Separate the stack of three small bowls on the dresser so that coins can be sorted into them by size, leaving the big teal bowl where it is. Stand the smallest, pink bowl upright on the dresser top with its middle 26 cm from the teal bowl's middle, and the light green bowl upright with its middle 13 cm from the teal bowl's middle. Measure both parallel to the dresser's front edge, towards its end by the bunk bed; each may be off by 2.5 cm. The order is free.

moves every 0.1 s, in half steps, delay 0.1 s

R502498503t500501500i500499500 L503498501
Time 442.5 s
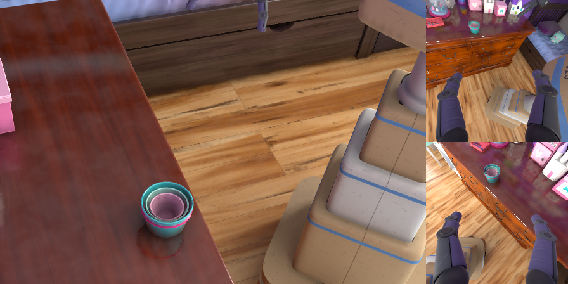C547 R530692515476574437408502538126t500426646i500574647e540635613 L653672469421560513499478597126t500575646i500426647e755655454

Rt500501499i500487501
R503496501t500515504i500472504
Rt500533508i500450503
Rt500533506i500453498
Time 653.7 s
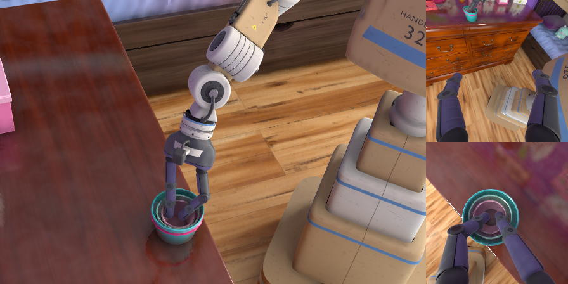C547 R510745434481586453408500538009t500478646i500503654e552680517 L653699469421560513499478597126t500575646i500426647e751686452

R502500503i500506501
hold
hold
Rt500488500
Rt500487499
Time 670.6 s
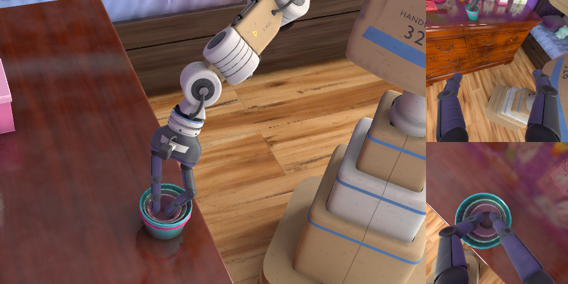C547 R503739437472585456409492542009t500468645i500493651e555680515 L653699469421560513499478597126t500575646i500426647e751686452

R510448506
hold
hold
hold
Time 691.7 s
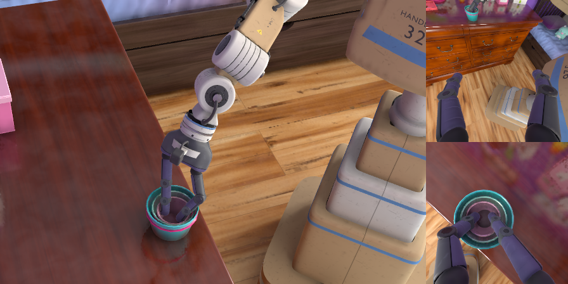C547 R506744437468585458411489544016t500458647i500490650e554680516 L653699469421560513499478597126t500575646i500426647e751686452

hold
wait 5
R505500504
R505498504
R505498504
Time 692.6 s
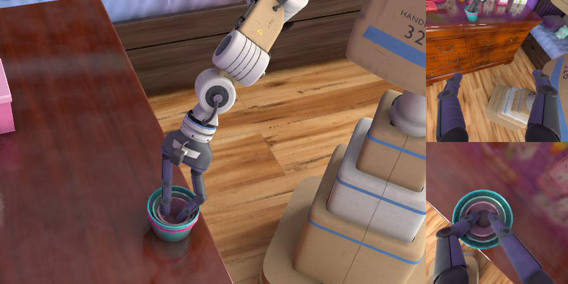C547 R506744437468585458411489544016t500457647i500490650e554680516 L653699469421560513499478597126t500575646i500426647e751686452

hold
hold
R504496507
R504494507
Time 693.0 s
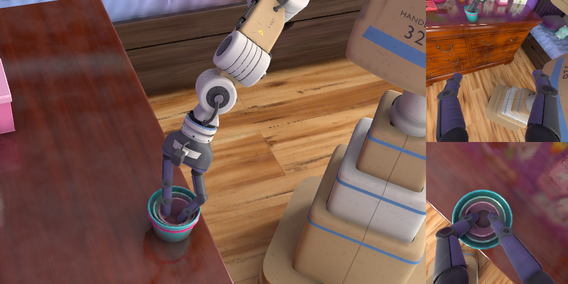C547 R506744437468585458411488544016t500457647i500490650e554680516 L653699469421560513499478597126t500575646i500426647e751686452

hold
R503496505
hold
hold
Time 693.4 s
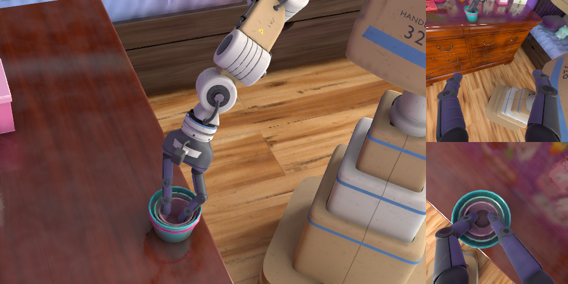C547 R506743437468585458411488544017t500455647i500489650e554680516 L653699469421560513499478597126t500575646i500426647e751686452

R503496505
R503494505
R504494507
R504494507
hold
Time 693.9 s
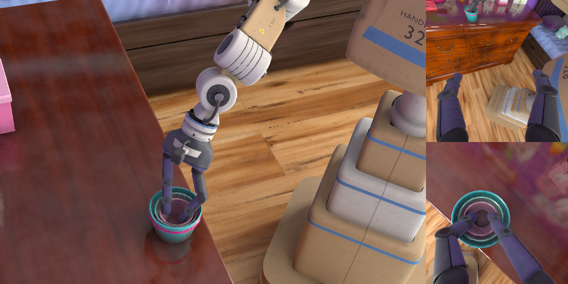C547 R506743437468585458411488544018t500455646i500489650e554679516 L653699469421560513499478597126t500575646i500426647e751686452

hold
Rt500492500i500515505
Rt500495500
Rt500497500
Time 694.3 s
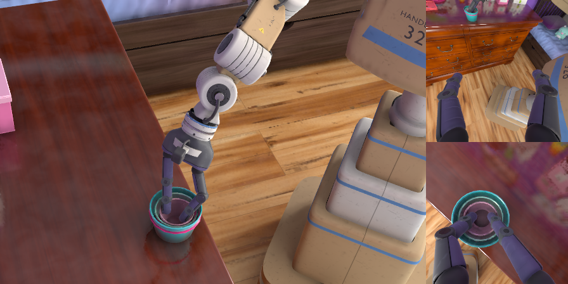C547 R506743437468585458411488544018t500455647i500490650e554679516 L653699469421560513499478597126t500575646i500426647e751686452

Rt500497500
R502496508t500497500i500512504
Rt500497500i500510503
hold
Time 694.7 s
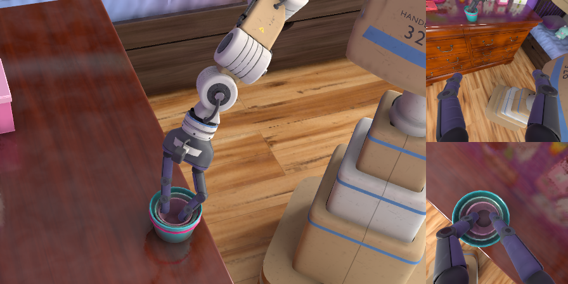C547 R506743437468585458411488544019t500458647i500493651e554679516 L653699469421560513499478597126t500575646i500426647e751686452

hold
Rt500516499i500504502
Rt500517499
hold
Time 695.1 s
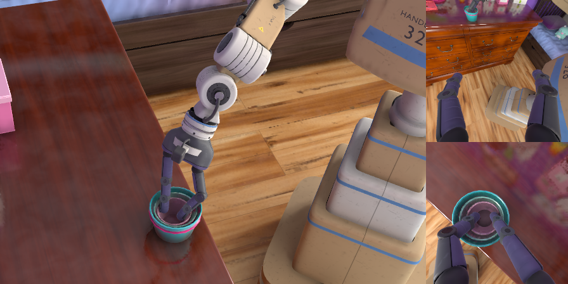C547 R506743437468585458411488544009t500469646i500495652e554679516 L653699469421560513499478597126t500575646i500426647e751686452

hold
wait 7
R501500506
hold
hold
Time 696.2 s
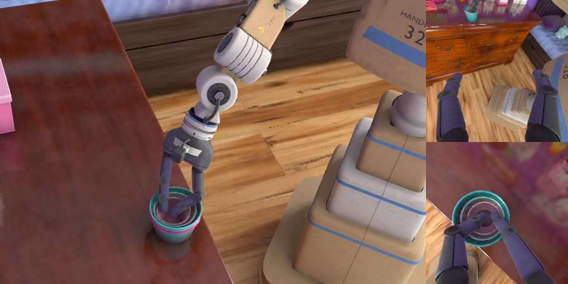C547 R506743437468585458411488544004t500474646i500495652e554679516 L653699469421560513499478597126t500575646i500426647e751686452

hold
R507512503497496495500
R508522502496494489500
R500516504497496490500
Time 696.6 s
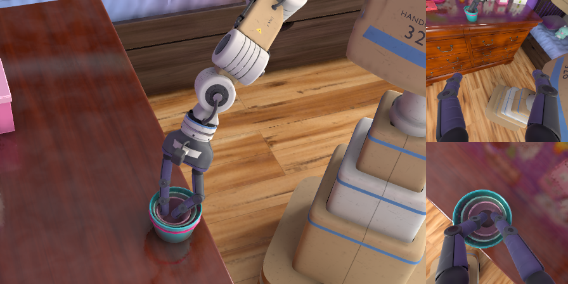C547 R507745436472585456410493542003t500474646i500494651e553681516 L653699469421560513499478597126t500575646i500426647e751686452

R493506509498498497500t500502500
R488504512i500505502
R485502514t500504500
R483500515t500505499
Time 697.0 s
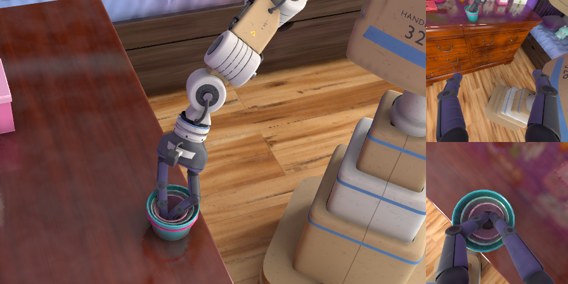C547 R505746437474585455409495541000t500477645i500493651e553682516 L653699469421560513499478597126t500575646i500426647e751686452

R485500514t500506499
R491498512t500506498
R493498511t500507498
R494498510
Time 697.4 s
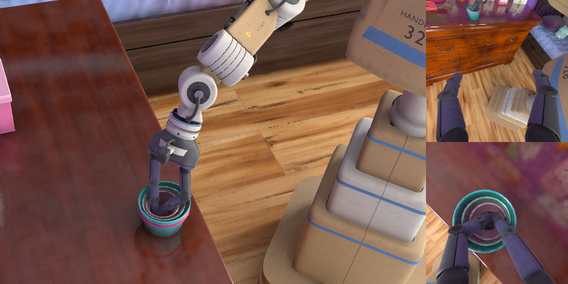C547 R502746438474586455409494542000t500484644i500496652e553683516 L653699469421560513499478597126t500575646i500426647e751686452

R498498508t500504499
hold
hold
Rt500485502
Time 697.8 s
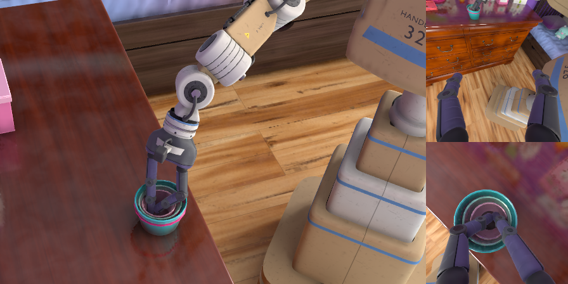C547 R501746438474586455409494541000t500486644i500497653e553684516 L653699469421560513499478597126t500575646i500426647e751686452

R502498508t500480504
Rt500478504
Rt500477502
Rt500477501
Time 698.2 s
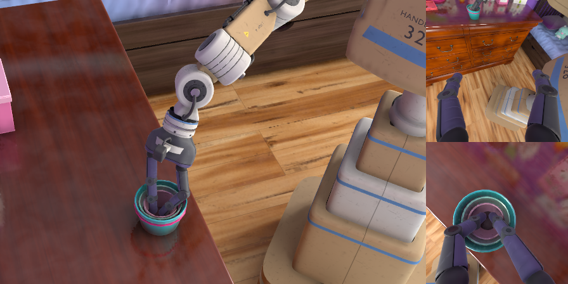C547 R500746439474585455409494542005t500468648i500489650e552683516 L653699469421560513499478597126t500575646i500426647e751686452

Rt500478500
Rt500478499
hold
hold
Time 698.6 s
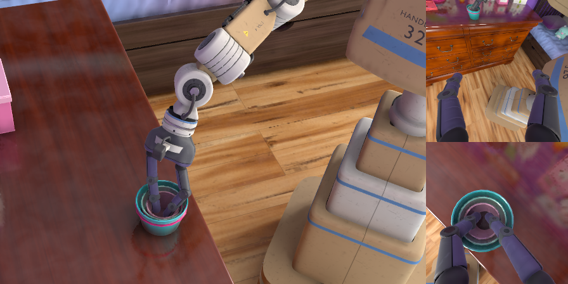C547 R500746439474585455409494542007t500460648i500484647e552683516 L653699469421560513499478597126t500575646i500426647e751686452

hold
R507502503
R507500503498500497500
R508500502496498493500
